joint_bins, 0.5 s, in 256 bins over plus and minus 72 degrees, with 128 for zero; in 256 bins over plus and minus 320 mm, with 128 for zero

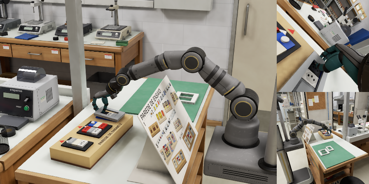R joints 1 45 1 70 -12 23 12, 687 -4 84, 9 -4 -100, 99 -7 9, 18, tips 13 24 104, 18 54 105, 3 54 105. Torso joints 585. Base. Camera 12 1375 793, 31 -87 -38, -94 -33 0

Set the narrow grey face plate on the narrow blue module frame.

128 128 128 128 128 128 128 84 128 119 130 128 135 130 128 132 129 128 128 128 128
